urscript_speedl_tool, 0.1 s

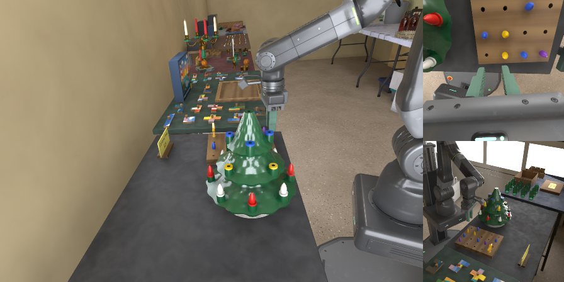R 161 361 695, 0 100 -1, -1 1 100, 28. Base. Camera 478, -5 50 86, 100 9 0

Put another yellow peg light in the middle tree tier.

speedl(in_tool([-0.004, 0.086, 0.114, -0.01, -0.01, 0.67]), a=5)
rq_move(191)
set_base([0.000, 0.000, 0.00])
